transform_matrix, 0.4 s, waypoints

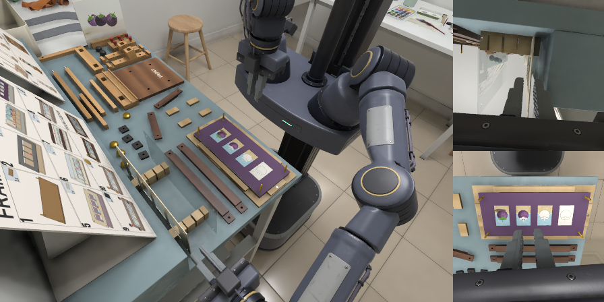R 299 4 224, 0 0 -100, -8 100 0, 14. L 635 201 75, -1 -97 -25, 100 0 -2, 13. Base. Camera 742 344 634, -47 -44 -77, -74 67 7
right matrix: -0.997 -0.080 0.002 0.299 -0.080 0.997 0.002 0.004 -0.002 0.002 -1.000 0.224; gripper: 0.014
left matrix: -0.023 1.000 -0.006 0.635 0.252 0.000 -0.968 0.201 -0.968 -0.024 -0.252 0.075; gripper: 0.013
base: 0.000 0.000 0.000

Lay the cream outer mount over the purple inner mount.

right matrix: -0.997 -0.080 0.002 0.299 -0.080 0.997 0.002 0.005 -0.002 0.001 -1.000 0.224
left matrix: -0.025 1.000 -0.004 0.636 0.252 0.002 -0.968 0.163 -0.967 -0.025 -0.252 0.075
